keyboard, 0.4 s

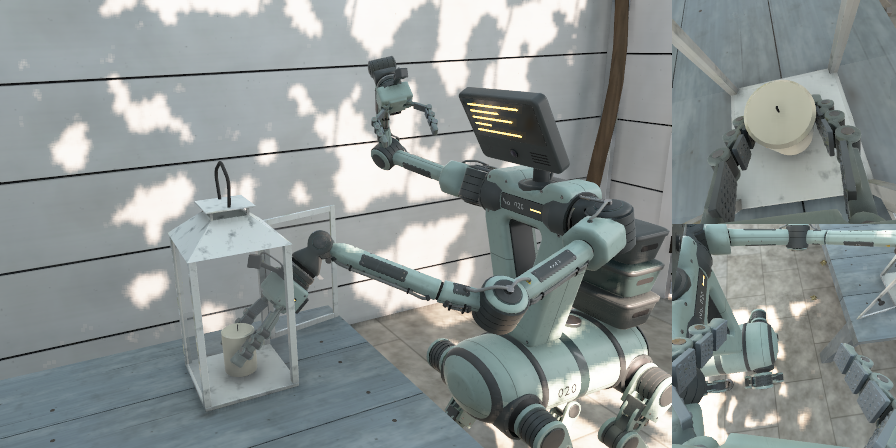R 177 237 1443, 23 68 -69, -97 17 -15, 116. L -200 531 959, -66 68 -31, -42 0 91, 58. Camera 1340, -1 30 95, 100 3 0

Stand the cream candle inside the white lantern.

L> a2 f6 s1 z15
